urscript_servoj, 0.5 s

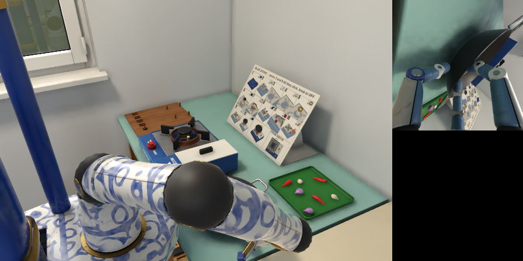R joints 72 63 47 111 -1 52 -124, 401 -51 49, -2 78 -63, -1 63 78, 33, tips 0 -24 146, 21 12 146, -21 12 147. Torso joints 525. Base. Camera 55 -609 738, 32 81 -50, 92 -39 -5
servoj([1.2628, 1.0942, 0.8147, 1.9311, -0.0167, 0.9009, -2.1589])
rq_move(197)
set_thumb([0.000, -0.024, 0.146])
set_index([0.021, 0.012, 0.146])
set_middle([-0.021, 0.012, 0.147])
set_torso([0.525])
set_base([0.000, 0.000, 0.0000])

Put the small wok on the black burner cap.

servoj([1.2431, 1.1244, 0.7978, 1.9396, -0.0289, 0.8558, -2.1612])
rq_move(224)
set_thumb([0.000, -0.016, 0.146])
set_index([0.014, 0.008, 0.146])
set_middle([-0.014, 0.008, 0.147])
